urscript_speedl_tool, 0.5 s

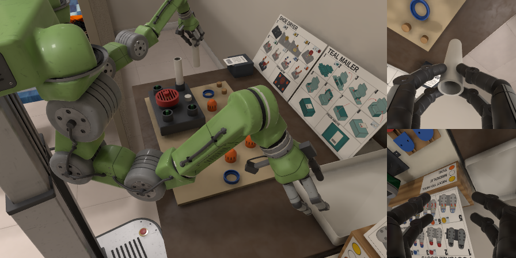R 225 524 392, 56 82 -11, 18 1 98, 60, tips 18 -38 147, 18 38 147, -18 38 147, -18 -38 147. L -29 586 1340, 21 93 28, -81 1 58, 13, tips 19 14 145, 18 -15 145, -18 -13 145, -18 13 144. Base. Camera 839, -4 65 76, 100 6 0

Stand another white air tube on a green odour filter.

speedl(in_tool([0.000, 0.001, 0.000, 0.00, 0.00, 0.00]), a=5) # right
rq_move(133) # right
set_thumb([0.000, 0.000, 0.000]) # right
set_index([0.000, 0.000, 0.000]) # right
set_middle([0.000, 0.000, 0.000]) # right
set_ring([0.000, 0.000, 0.000]) # right
speedl(in_tool([0.198, 0.127, -0.121, 0.01, 0.07, 0.00]), a=5) # left
rq_move(255) # left
set_thumb([0.000, 0.000, 0.000]) # left
set_index([0.000, 0.000, 0.000]) # left
set_middle([0.000, 0.000, 0.000]) # left
set_ring([0.000, 0.000, 0.000]) # left
set_base([0.000, 0.000, 0.000])
